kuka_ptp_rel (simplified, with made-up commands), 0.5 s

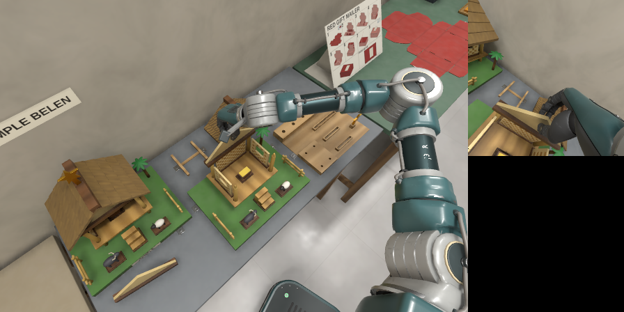R joints 110 70 -113 109 60 -63 63, 568 -321 249, 3 -2 -100, 96 -27 3, 12, tips 15 32 125, 24 59 126, 6 59 126, -10 41 58, -21 39 54. Torso joints 740. Base. Camera 291 56 897, 29 -42 -86, -84 -54 -2

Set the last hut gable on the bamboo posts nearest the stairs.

PTP_REL {A1 3.94, A2 -1.20, A3 4.20, A4 -0.38, A5 5.44, A6 -6.28, A7 -3.20}
GRIP(32.8)
SET_thumb({thumb_x -0.1, thumb_y -5.8, thumb_z 0.0})
SET_index({index_x -0.1, index_y 7.7, index_z -0.1})
SET_middle({middle_x 0.0, middle_y 7.2, middle_z -0.1})
SET_ring({ring_x 0.2, ring_y 0.1, ring_z 4.2})
SET_little({little_x 0.5, little_y -0.2, little_z 4.8})
